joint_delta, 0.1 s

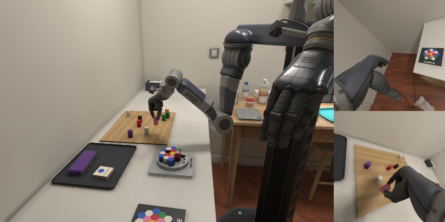R joints -3 21 32 113 -42 -102 35, 370 -443 117, 0 -1 -100, 8 -100 1, 8, tips 15 30 124, 15 62 125, 6 44 65, -10 41 58, -22 41 53. L joints 44 88 -52 89 62 -98 33, 559 240 353, 0 0 -100, -100 0 0, 96, tips 15 12 123, 21 -106 124, 4 -106 125, -13 -107 122, -28 -104 102. Torso joints 601. Base. Camera 957 401 522, -58 -74 -34, -79 62 -1

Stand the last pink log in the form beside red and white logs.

R470473482530538500471492t501511497i501489497m500500498r500500499l500500499 B500500500
